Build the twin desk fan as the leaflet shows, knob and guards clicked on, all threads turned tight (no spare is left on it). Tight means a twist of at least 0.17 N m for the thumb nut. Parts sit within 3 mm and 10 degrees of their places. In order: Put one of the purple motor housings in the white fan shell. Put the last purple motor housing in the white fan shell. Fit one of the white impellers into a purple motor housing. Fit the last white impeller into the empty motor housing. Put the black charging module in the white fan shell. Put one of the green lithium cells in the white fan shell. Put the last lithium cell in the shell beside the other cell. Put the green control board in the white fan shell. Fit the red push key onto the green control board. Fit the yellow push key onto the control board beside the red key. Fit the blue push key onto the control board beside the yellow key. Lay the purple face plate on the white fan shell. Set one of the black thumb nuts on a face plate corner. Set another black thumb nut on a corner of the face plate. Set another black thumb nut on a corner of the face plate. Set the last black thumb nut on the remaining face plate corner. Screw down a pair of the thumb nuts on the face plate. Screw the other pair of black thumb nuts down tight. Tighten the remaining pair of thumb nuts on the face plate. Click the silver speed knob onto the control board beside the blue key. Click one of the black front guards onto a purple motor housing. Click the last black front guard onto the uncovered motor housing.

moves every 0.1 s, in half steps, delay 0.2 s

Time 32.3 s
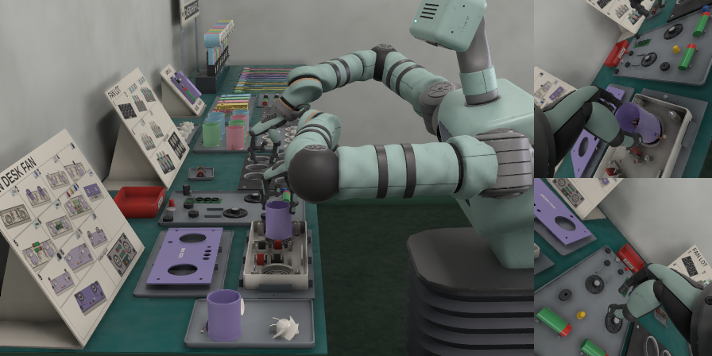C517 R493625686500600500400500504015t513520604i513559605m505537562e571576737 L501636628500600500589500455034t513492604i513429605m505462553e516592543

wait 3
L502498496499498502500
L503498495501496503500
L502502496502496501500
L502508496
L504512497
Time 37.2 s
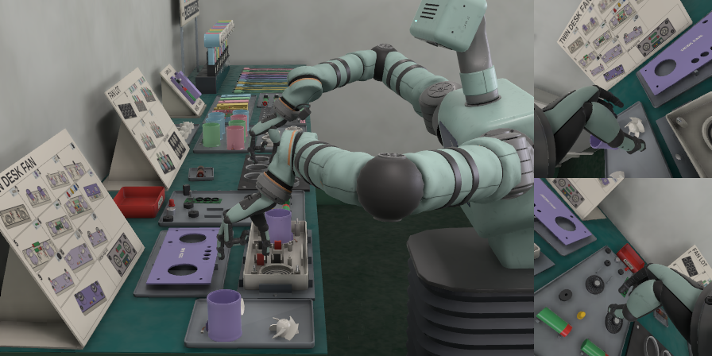C517 R493625686500600500400500504015t513520604i513559605m505537562e571576737 L482633554500600501597500526045t513500604i513421605m505463562e542582494

L480504402497474501500
L486512435498482499500
L493512465498488499500
L498506486
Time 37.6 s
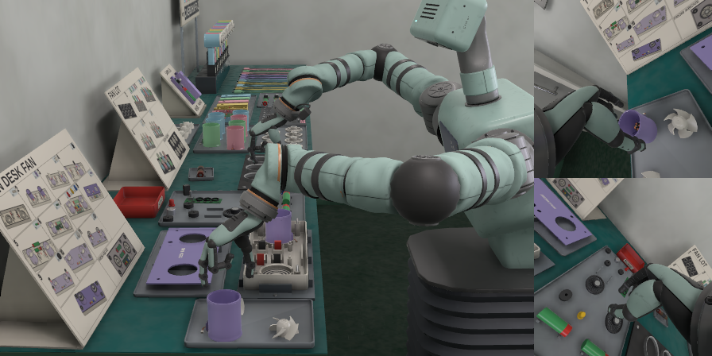C517 R493625686500600500400500504015t513520604i513559605m505537562e571576737 L478634534500600501590500543045t513500604i513421605m505463562e548581488

hold
hold
hold
hold
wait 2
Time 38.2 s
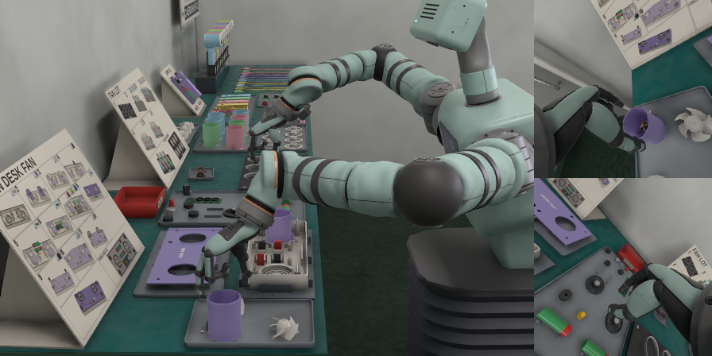C517 R493625686500600500400500504015t513520604i513559605m505537562e571576737 L477636531500600500588500547045t513500604i513421605m505463562e549582488

L503496504
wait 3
L502498501
L503502504501500503500
L504514502
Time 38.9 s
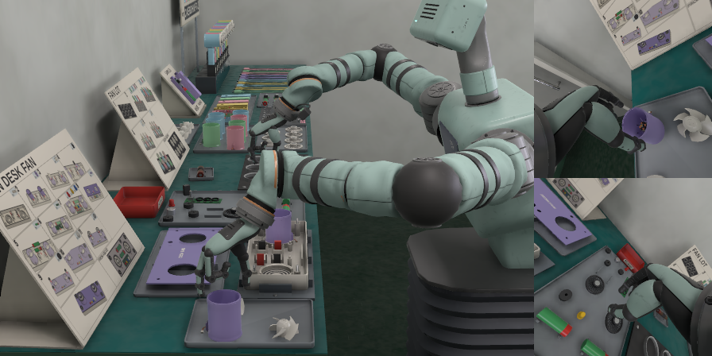C517 R493625686500600500400500504015t513520604i513559605m505537562e571576737 L477635532500600500588500547045t513500604i513421605m505463562e549582488

L502524501
L502524501
L503518499
L503510499
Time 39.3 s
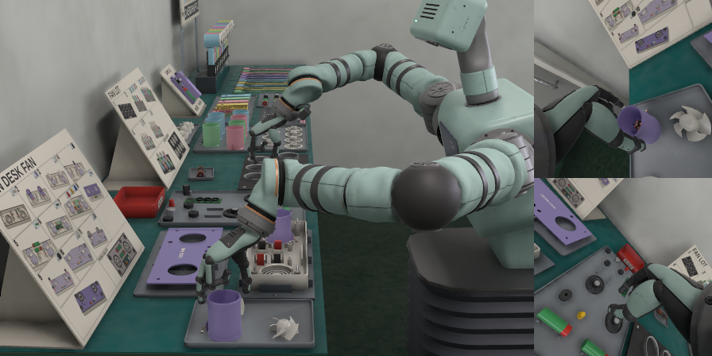C517 R493625686500600500400500504015t513520604i513559605m505537562e571576737 L477640532499600500588500547045t513500604i513421605m505463562e549584488

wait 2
Lt500497500i500503500
Lt500495500i500506500
hold
Lt500496500i500505500
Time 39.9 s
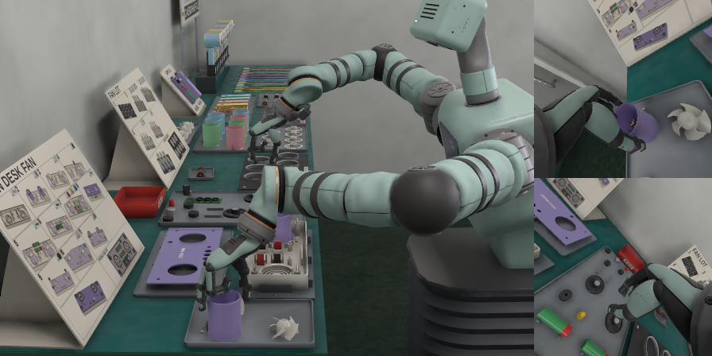C517 R493625686500600500400500504015t513520604i513559605m505537562e571576737 L477642532499600500588500547043t513499604i513423605m505463562e548585488

Lt500496500i500505500
Li500506500
Lt500501500i500501500
Lt500496500i500505500m500500499
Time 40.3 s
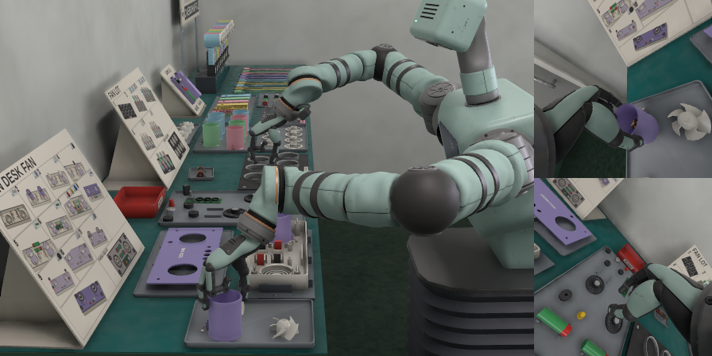C517 R493625686500600500400500504015t513520604i513559605m505537562e571576737 L477642532499600500588500547036t513494604i513429605m505463562e548585488

Lt501491500i501509500m500500497
Lt501488500i501511500
Lm500500497
Lt500488499i500512499m500500497
hold
Lm500500497
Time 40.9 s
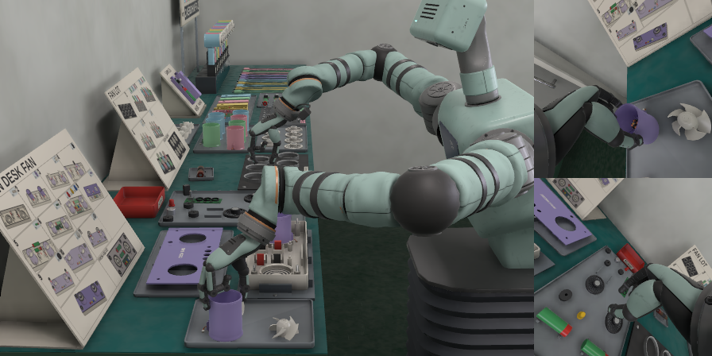C517 R493625686500600500400500504015t513520604i513559605m505537562e571576737 L477642532499600500588500547034t513493605i513430606m505463559e548585488

hold
L502494501
L502480501500502500500m500500498
L504462502500504500500
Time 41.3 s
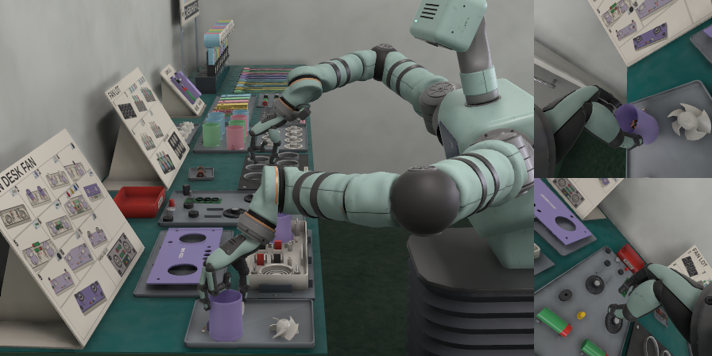C517 R493625686500600500400500504015t513520604i513559605m505537562e571576737 L477642532499600500588500547034t513493604i512430606m505463556e548585488

L506440510500514500500
L509426518500526500500m500499498
L513440527500542500500
L516462535500556500500
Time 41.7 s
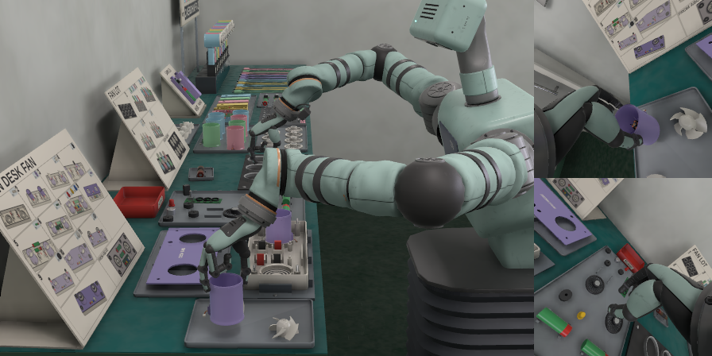C517 R493625686500600500400500504015t513520604i513559605m505537562e571576737 L478630534499600500593500537034t513493604i512430605m505463554e551580487

L518482540500564500500
L517494542500568500500
L518498543501568498500
L518498543503568499500
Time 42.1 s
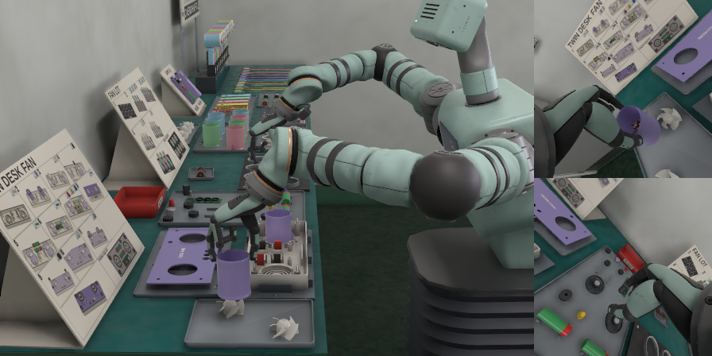C517 R493625686500600500400500504015t513520604i513559605m505537562e571576737 L481626543500600500600500491035t513493604i512430605m505462552e555579485

L518498543502568501500
L518498543502566501500
L518498543501566498500
L518498543501568498500
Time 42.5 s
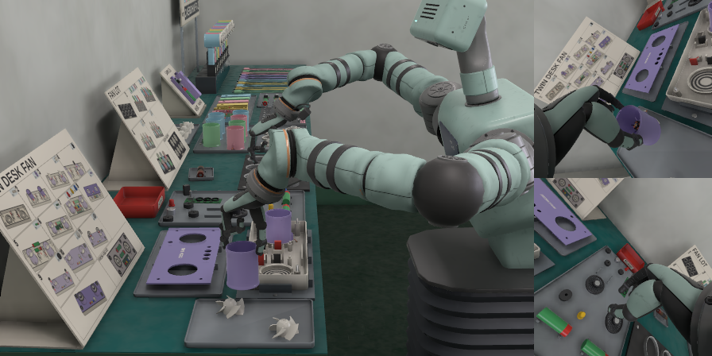C517 R493625686500600500400500504015t513520604i513559605m505537562e571576737 L485626551499600500586500449035t513493604i512430605m505462552e555581484

L518498543500568500500
L518498543502566501500
L518498543500566500500
L518498543500568500500
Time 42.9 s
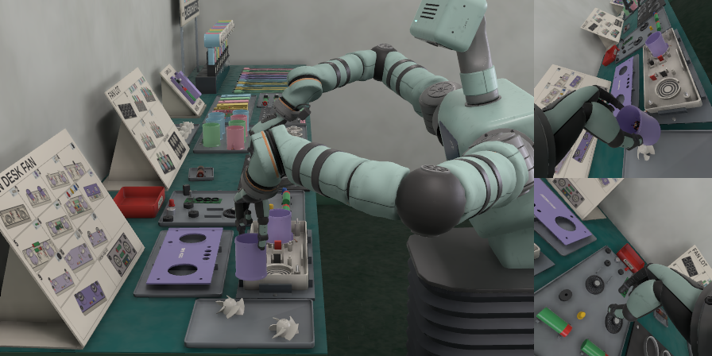C517 R493625686500600500400500504015t513520604i513559605m505537562e571576737 L489626562500600500544500410035t513493604i512430605m505462552e548586488

L518498543500568500500
L518496543500566500500e450516544
L518496543500566500500e449512551
L520496544500566500500
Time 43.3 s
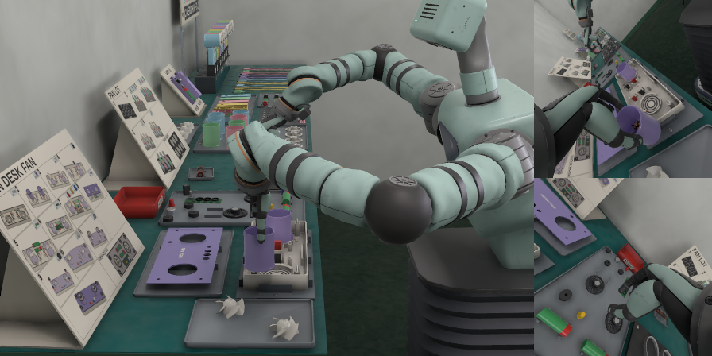C517 R493625686500600500400500504015t513520604i513559605m505537562e571576737 L492626570500600500500500400035t513493604i512430605m505462552e541590494

L520498544500566500500
L519500541500566500500
L517510538500562500500t499488500i502512499
L516522535499554502500
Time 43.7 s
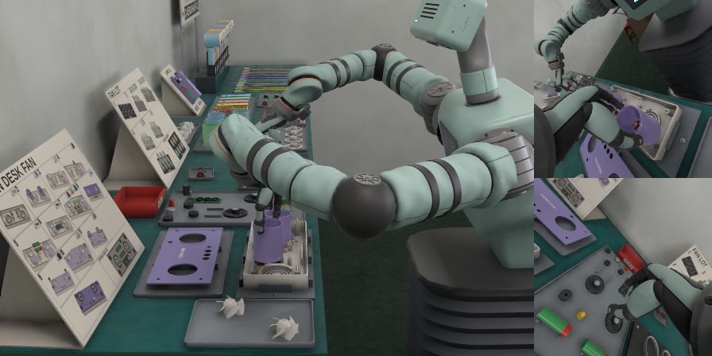C517 R493625686500600500400500504015t513520604i513559605m505537562e571576737 L496626580500600501451500413035t513493604i512430605m505462552e530593505

L513532527499540502500
L508532515500524500500
L504522505500510500500
L504510500
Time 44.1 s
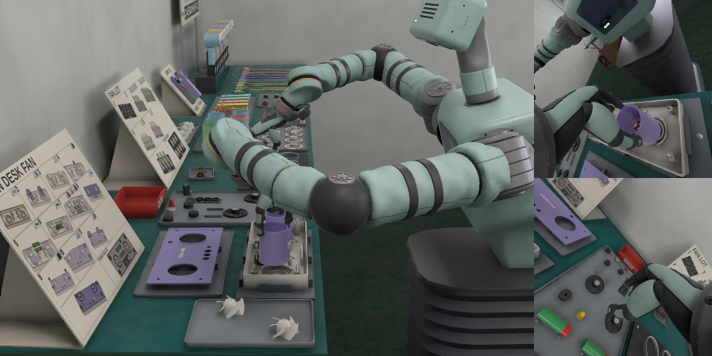C517 R493625686500600500400500504015t513520604i513559605m505537562e571576737 L499632587500600500423500436035t511494605i513430606m505462552e523596517

L504506497
L503504499500500500500t502488499
L503502499
L501500498
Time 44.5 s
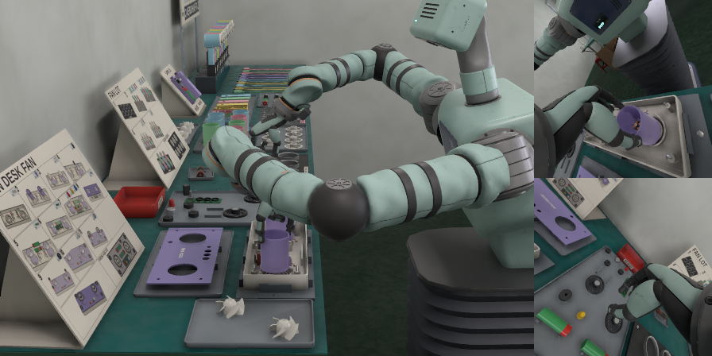C517 R493625686500600500400500504015t513520604i513559605m505537562e571576737 L499635587500600500422500438035t511493605i513430606m505462552e523598518

L501498498
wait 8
L504498497
hold
hold
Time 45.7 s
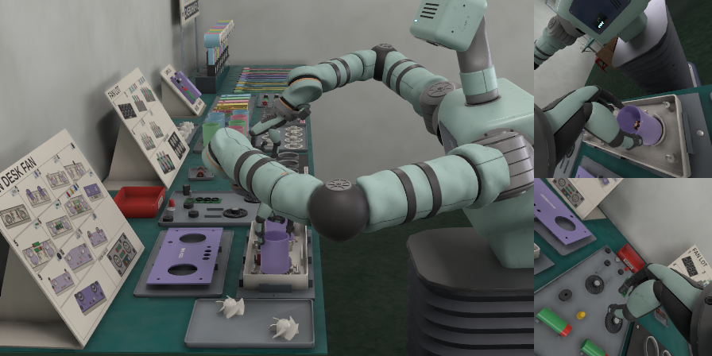C517 R493625686500600500400500504015t513520604i513559605m505537562e571576737 L499636587500600500422500438035t512493604i513430606m505462552e523599518

hold
Lt502488500i500511499
hold
hold
L504498497500504500500
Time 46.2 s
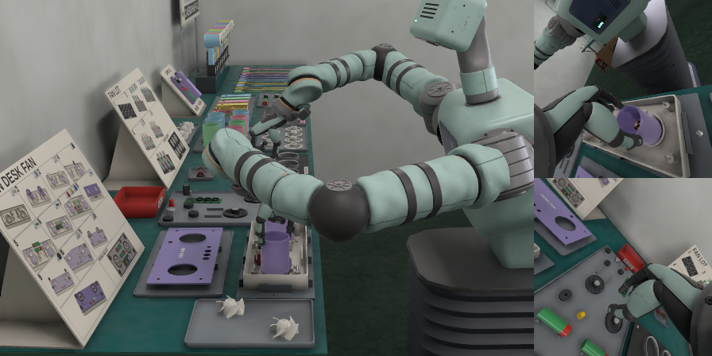C517 R493625686500600500400500504015t513520604i513559605m505537562e571576737 L499636587500600500422500438035t513494605i513430606m505462552e523599518

L505500498500508500500
L504504500
L503510499
L501514498
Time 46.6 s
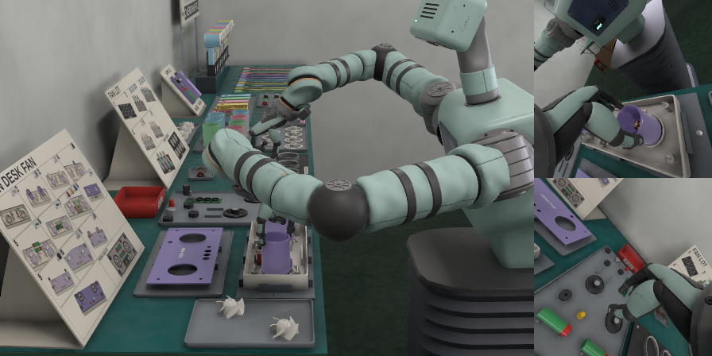C517 R493625686500600500400500504015t513520604i513559605m505537562e571576737 L499636587500600500420500440035t513494605i513430605m505462552e523599519

L501514498500502500500
L503510499
L503510499
Lt499488499
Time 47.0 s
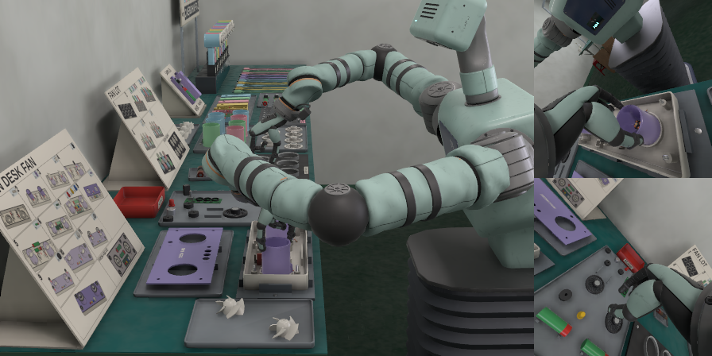C517 R493625686500600500400500504015t513520604i513559605m505537562e571576737 L499639587500600500419500441035t514494605i513431605m505462552e523601519

hold
hold
hold
hold
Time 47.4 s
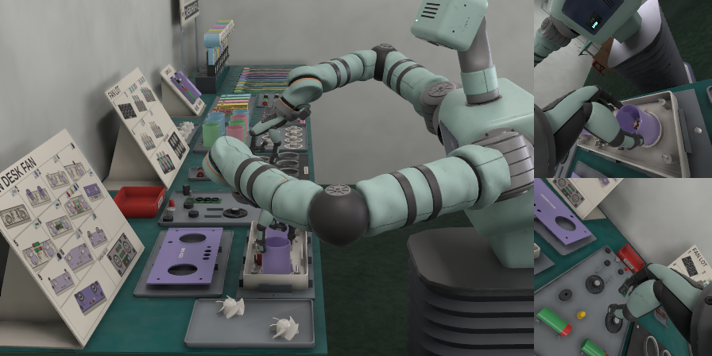C517 R493625686500600500400500504015t513520604i513559605m505537562e571576737 L499640587500600500419500441035t514494604i512431605m505462552e523601519

Lt499494500i500505500
Lt501500500i500500501
Lt500501500i500499500
Lt500502500i500499500
Lt500502500i500498499
Lt500503500i500498500
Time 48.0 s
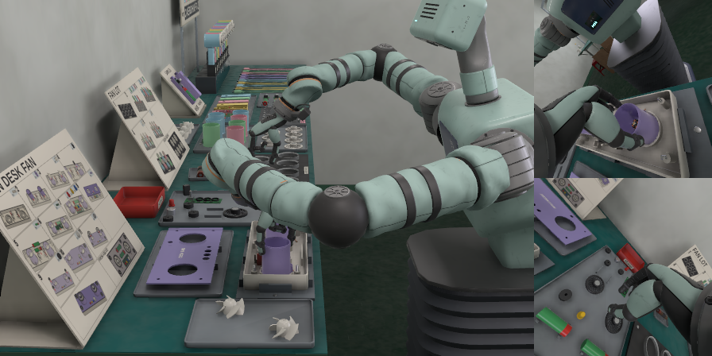C517 R493626686500600500400500504015t513520604i513559605m505537562e571576737 L499640587500600500419500441037t514495604i512429606m505462552e523602519

Lt500503500i500497500
Lt499501500i500496500m500501504
Lm500502506
Lm500501507
Lm500500505
Lm500500504
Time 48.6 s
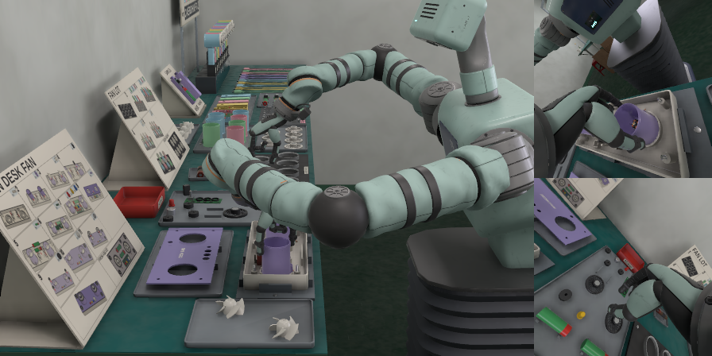C517 R493625686500600500400500504015t513520604i513559605m505537562e571576737 L499640587500600500419500441042t513498604i512424605m505464557e523602519

hold
hold
L503482499
L502466496500498500500
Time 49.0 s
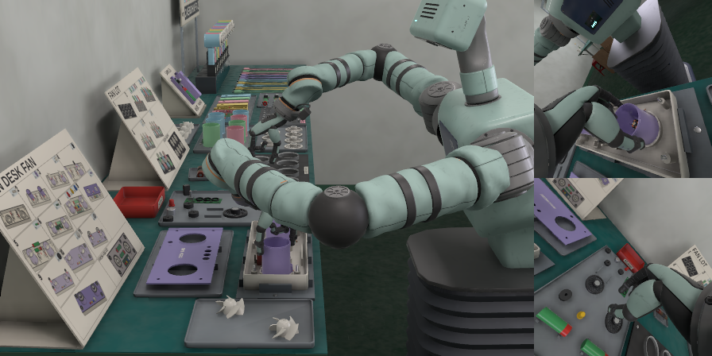C517 R493625686500600500400500504015t513520604i513559605m505537562e571576737 L499640587500600500419500441042t513498604i512424605m505464562e523602519

L499452493500494500500
L494446486500486500500t500498500i501503500
L486460470500472500500t500492500i501509500
L476482454500458500500t500488500i500512500
